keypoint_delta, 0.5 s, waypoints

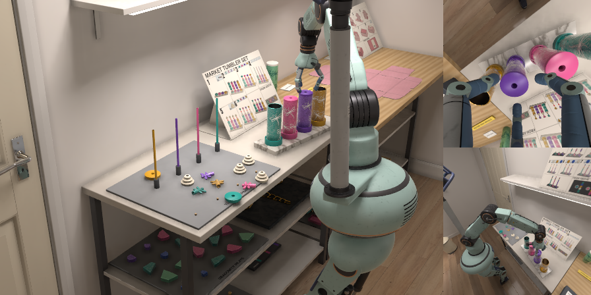R 339 840 2271, 0 100 -1, -99 1 17, 69, tips 0 -42 146, 37 21 146, -37 21 146. Base. Camera 1057, 0 44 90, 100 0 0

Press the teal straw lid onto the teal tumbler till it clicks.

R405490366517494525511502453t500498500i502501500m499501500 B500500500
